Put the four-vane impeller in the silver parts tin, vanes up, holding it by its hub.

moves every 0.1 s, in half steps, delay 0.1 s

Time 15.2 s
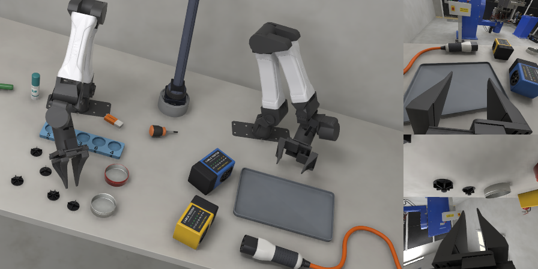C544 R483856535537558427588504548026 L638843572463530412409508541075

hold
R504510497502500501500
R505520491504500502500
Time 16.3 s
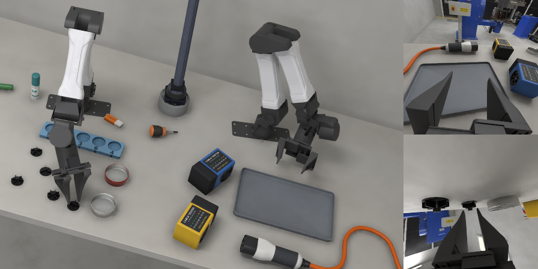C544 R486866530537562431587502548026 L638843572463530412409508541075

hold
R500498496500502500481
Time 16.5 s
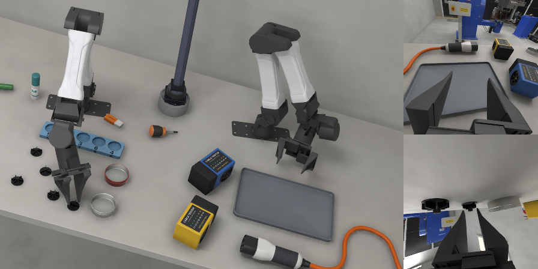C544 R486866530537562431587502548026 L638843572463530412409508541075

hold
hold
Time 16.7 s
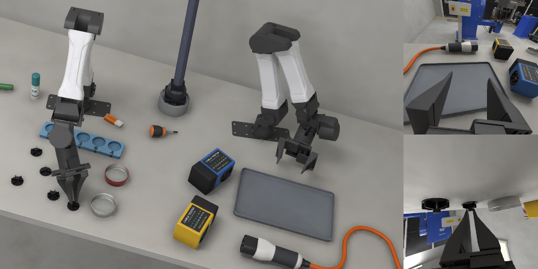C544 R486866530536562431588502548008 L638843572463530412409508541075

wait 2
R504488497500500500497
R510466499
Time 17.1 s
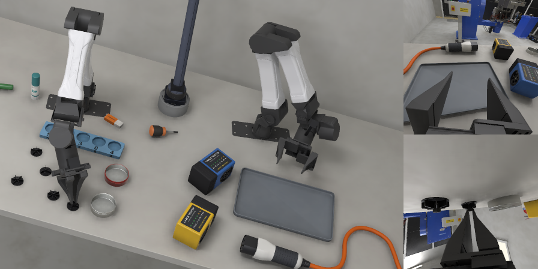C544 R486866530536562431588502548008 L638843572463530412409508541075

R530444500498500499500
R555432503495498497500
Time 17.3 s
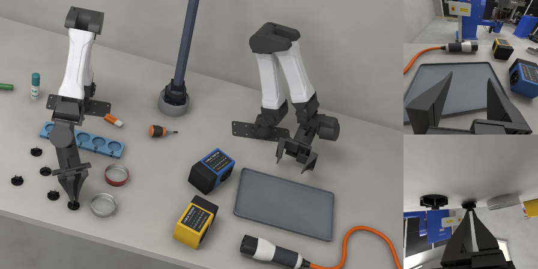C544 R488863530537563431588501548008 L638843572463530412409508541075

R576448507493496496500
R581476510495496497500
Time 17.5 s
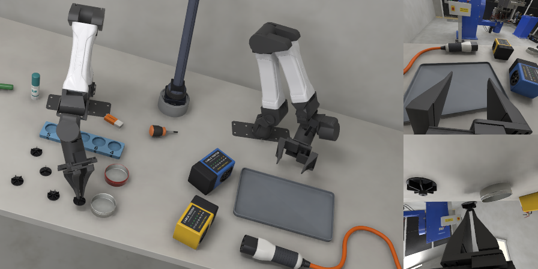C544 R494856530538560430587502549008 L638843572463530412409508541075

R568500509496498498500
R546514507496498498500
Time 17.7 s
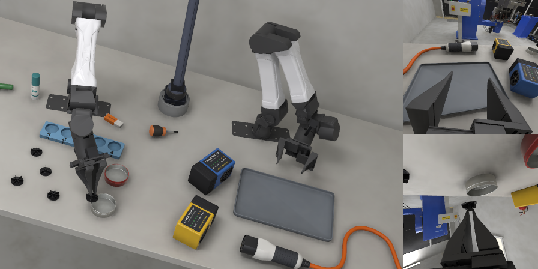C544 R502854531540559430586501551008 L638843572462530412409508541075

R525514504
hold
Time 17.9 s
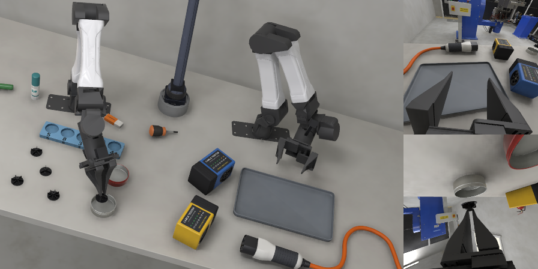C544 R506855532541558429586501551008 L638843572462530412409508541075

hold
hold
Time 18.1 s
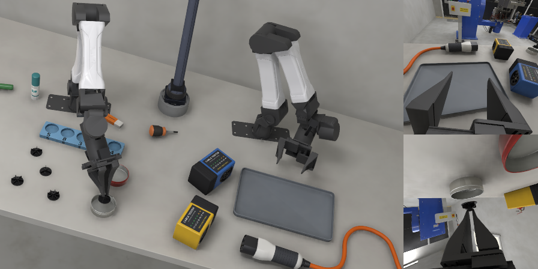C544 R507856532541557429586501551008 L638843572463530412409508541075

R500516500502502501500
R500526500504502502500
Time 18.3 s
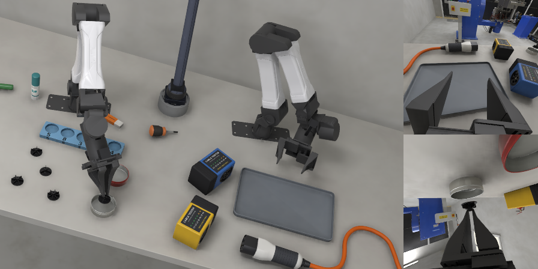C544 R507856532541557429586502551008 L638843572463530412409508541075

R500536500505502503500
R500536500504500505500
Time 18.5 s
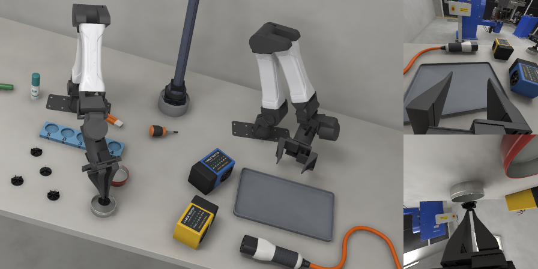C544 R507859532540559430586501551008 L638843572463530412409508541075

R502532501504500505500
R502526501
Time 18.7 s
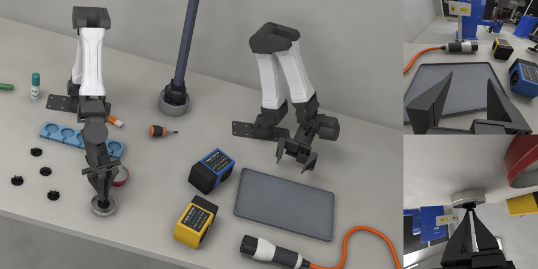C544 R507863532539561431586502551008 L638843572463530412409508541075

R500520500504500502500
R500516500
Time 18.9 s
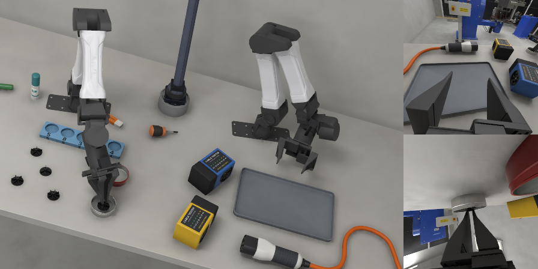C544 R507865532539562432586502551008 L638843572463530412409508541075

R503510499
hold
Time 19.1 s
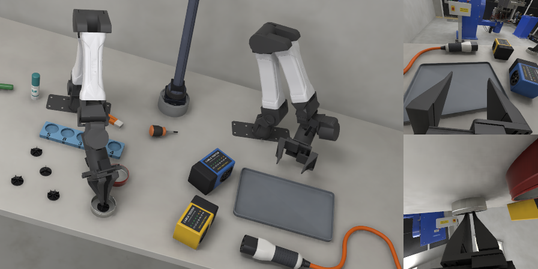C544 R507865532539562432586502551008 L638843572463530412409508541075

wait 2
R500504500499502502518
hold
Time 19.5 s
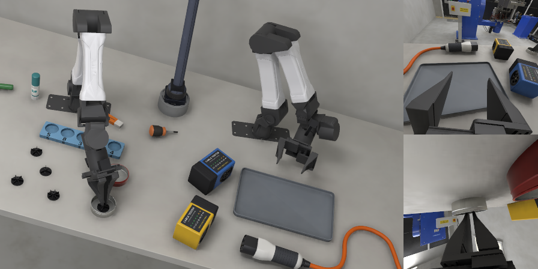C544 R507865532539562432586502551008 L638843572463530412409508541075

R499506502502500501500
hold
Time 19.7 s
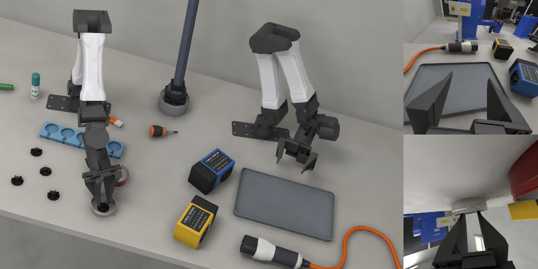C544 R507865532538562431587502550026 L638843572463530412409508541075

R501492503
R500468504
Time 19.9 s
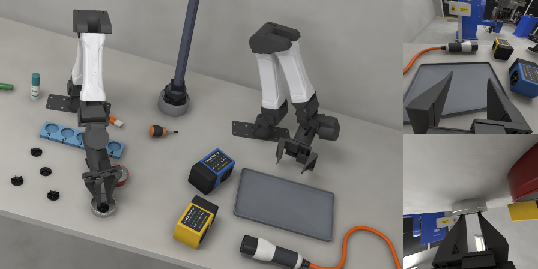C544 R507866532538562432586502550026 L638843572462530412409508541075

R496444512498500499517
R489424521495500497500
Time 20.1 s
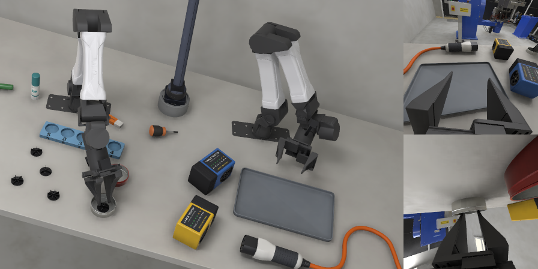C544 R507863533538563432586502550028 L638843572462530412409508541075

R480418532493498496521
R473422542491498495500
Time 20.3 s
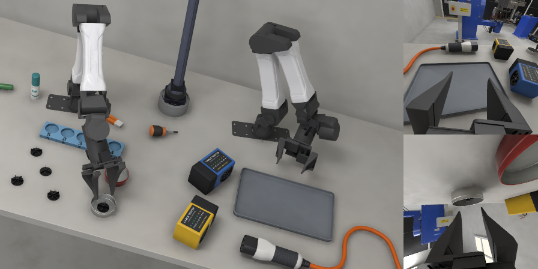C544 R506855535539561431586502550054 L638843572462530412409508541075

R472434548493498496500
R474454547496500495500
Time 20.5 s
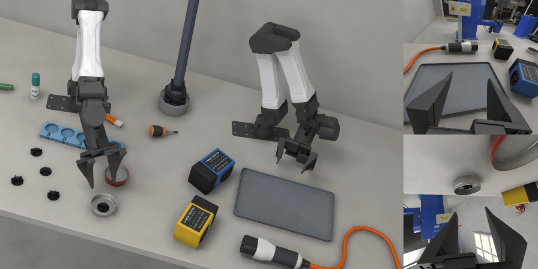C544 R503847539540558429586502551060 L638843572463530412409508541075

R482474538499500497500
hold
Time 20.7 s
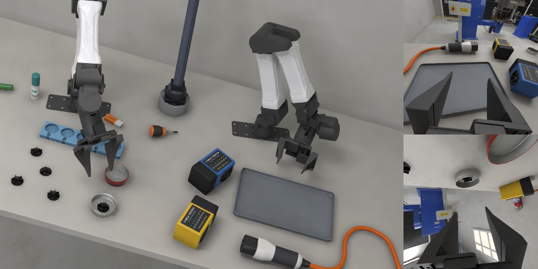C544 R500843543541556428586502551060 L638843572463530412409508541075

R497500510
hold
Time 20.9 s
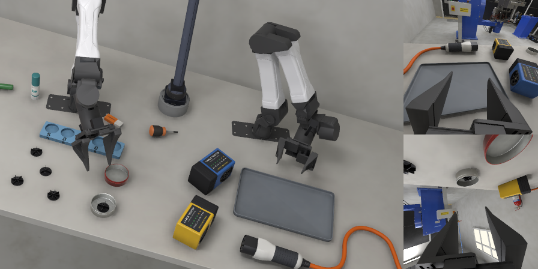C544 R500842544541556428586502551060 L638843572462530412409508541075

hold
hold
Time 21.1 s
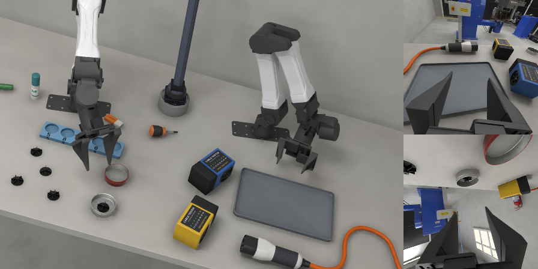C544 R500842544541556428586502551060 L638843572462530412409508541075

hold
hold
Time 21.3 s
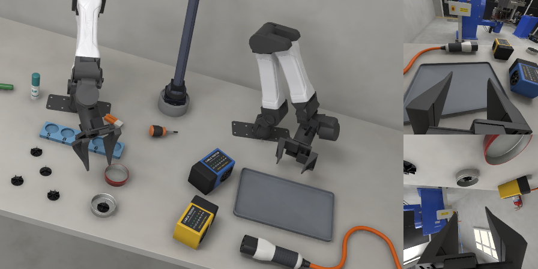C544 R500842544541556428586502551060 L638843572462530412409508541075

hold
hold
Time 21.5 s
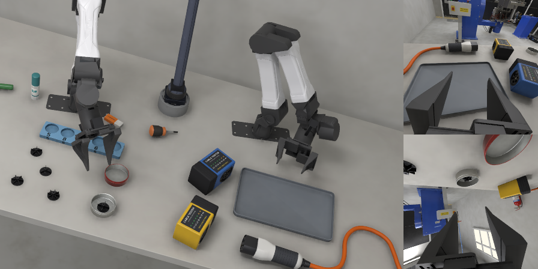C544 R500842544541556428586502551060 L638843572462530412409508541075

hold
hold
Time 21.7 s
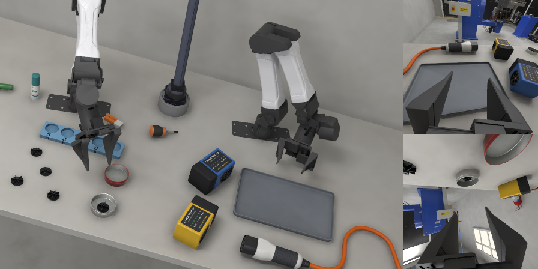C544 R500842544541556428586502551060 L638843572462530412409508541075

done
